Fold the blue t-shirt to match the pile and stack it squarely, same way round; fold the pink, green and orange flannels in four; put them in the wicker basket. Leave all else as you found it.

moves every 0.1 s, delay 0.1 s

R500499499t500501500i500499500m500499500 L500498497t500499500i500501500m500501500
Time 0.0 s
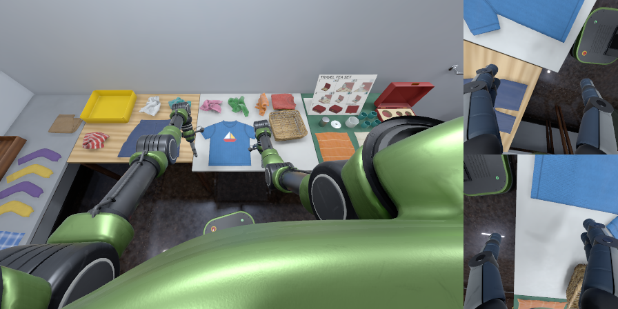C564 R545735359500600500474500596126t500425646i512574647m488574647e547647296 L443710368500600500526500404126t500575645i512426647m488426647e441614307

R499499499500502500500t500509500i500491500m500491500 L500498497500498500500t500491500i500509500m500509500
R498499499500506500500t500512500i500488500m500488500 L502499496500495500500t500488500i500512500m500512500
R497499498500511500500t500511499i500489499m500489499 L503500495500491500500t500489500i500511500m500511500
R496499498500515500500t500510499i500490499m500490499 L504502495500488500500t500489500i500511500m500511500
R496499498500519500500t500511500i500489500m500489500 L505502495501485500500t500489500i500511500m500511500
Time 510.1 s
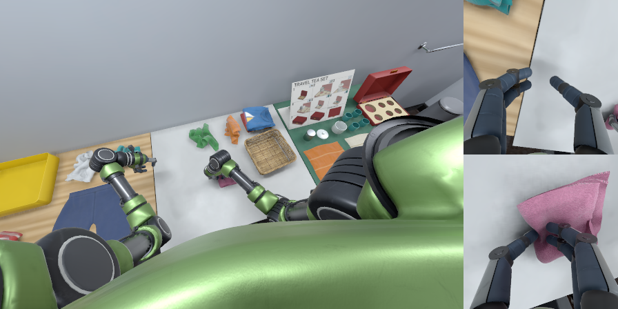C564 R482720320520598505595479522011t500488646i512516646m488515647e549655261 L391694326496599513590497544028t500523646i512478646m488478646e431653245

R504504499t500527485i500481492m500481491
R503504499t500525485i500479491m500480491
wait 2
R503501499
R503497499
R504492499
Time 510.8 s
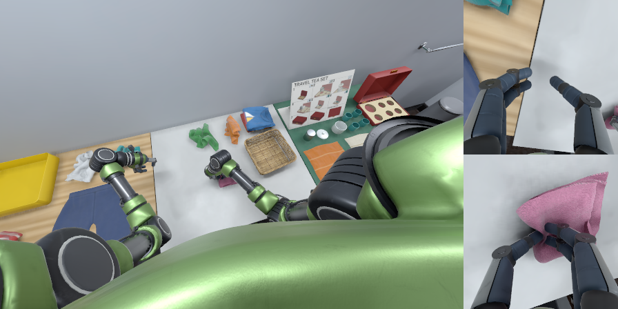C564 R483720320520598505595479522001t500495643i512514646m488512645e549655260 L391694326496599513590497544028t500523646i512478646m488478646e431653245

R504487499
R506483500500500502500
R507480501499500503500
R508479502499499503500
R509478503499499503500
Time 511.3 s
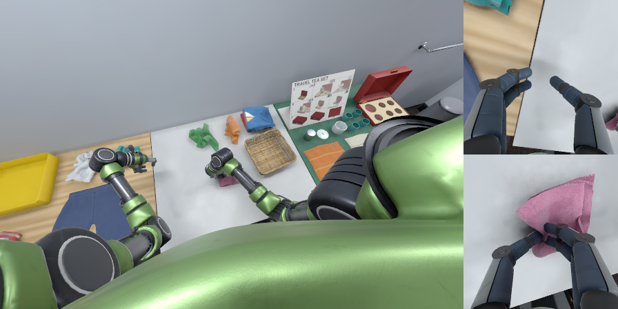C564 R485714320518598504596481522000t500495643i512513645m488512645e551655259 L391694326496599513590497544028t500523646i512478646m488478646e431653245

R509480503499499503500
R510482503499499503500
R509485503
R508488502500500502500
R505493501
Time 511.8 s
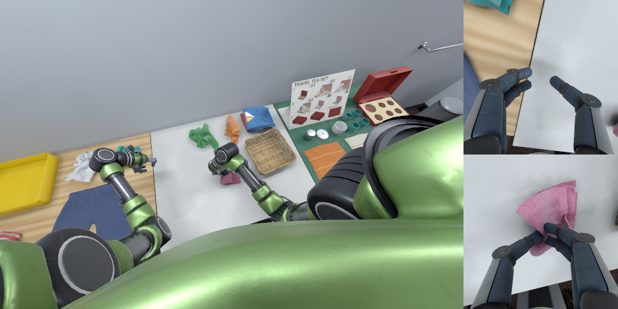C564 R488707322514599503596485524000t500495643i512513645m488512645e552655257 L391694326496599513590497544028t500523646i512478646m488478646e431653245

hold
hold
hold
R503494501500501500500
R506487502500503501500
R511478503500507501500
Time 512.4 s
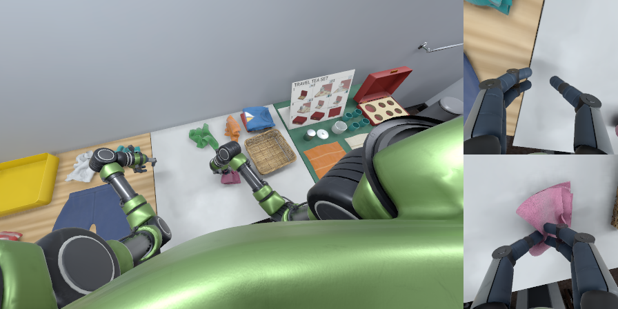C564 R489705322513599503596486523000t500495643i512512645m488512645e552655257 L391694326496599513590498544028t500523646i512478646m488478646e431653245

R515472504500509502500
R518468505500511502500
R520465506499512502500
R521462507500514502500
R522460508500516502500
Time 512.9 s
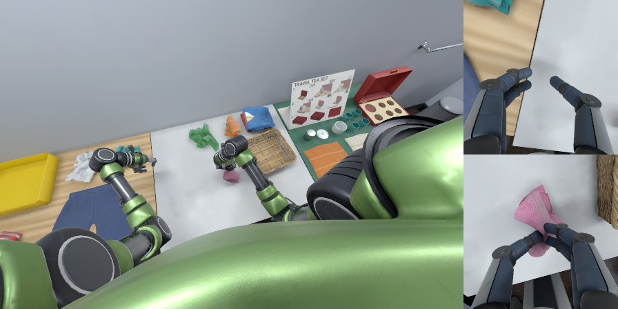C564 R496692324511599501599489509000t500495643i512512645m488512645e553655255 L391694326496599513590497544028t500523646i512478646m488478646e431653245

R523459508500517502500
R523459509500517501500
R524461509500517501500
R525466510500517501500
R528474510500518501500
